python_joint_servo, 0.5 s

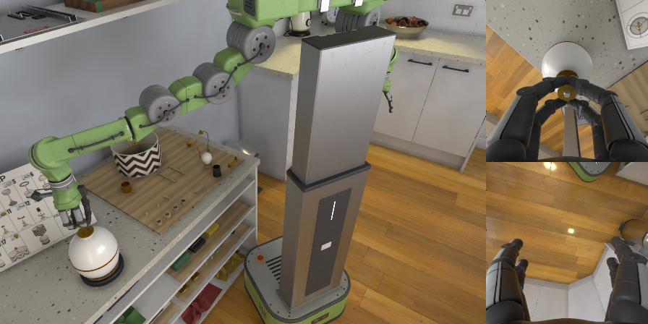R joints 66 -11 38 82 56 -143 -55, 232 -541 940, 0 0 -100, 71 71 0, 126, tips 18 -74 147, 18 74 147, -18 74 147, -18 -74 147. L joints 96 53 17 18 146 107 -145, 13 804 994, 0 0 -100, 97 -25 0, 0, tips 19 7 145, 18 -7 146, -18 -7 145, -18 7 145. Torso joints 831. Base. Camera -821 639 1734, 72 -32 -61, -42 -90 -3
right.servo_j([1.156, -0.184, 0.666, 1.438, 0.979, -2.492, -0.964])
right.gripper.move(0.126)
right.move_thumb(0.018, -0.074, 0.147)
right.move_index(0.018, 0.074, 0.147)
right.move_middle(-0.018, 0.074, 0.147)
right.move_ring(-0.018, -0.074, 0.147)
left.servo_j([1.680, 0.927, 0.296, 0.317, 2.543, 1.869, -2.530])
left.gripper.move(0.000)
left.move_thumb(0.019, 0.007, 0.145)
left.move_index(0.018, -0.007, 0.146)
left.move_middle(-0.018, -0.007, 0.145)
left.move_ring(-0.018, 0.007, 0.145)
torso.move(0.831)
base.move(0.000, 0.000, 0.000)

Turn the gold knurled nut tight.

left.servo_j([1.682, 0.911, 0.343, 0.276, 2.558, 1.847, -2.876])
left.gripper.move(0.024)
left.move_thumb(0.018, 0.020, 0.147)
left.move_index(0.018, -0.021, 0.147)
left.move_middle(-0.018, -0.020, 0.147)
left.move_ring(-0.018, 0.020, 0.147)
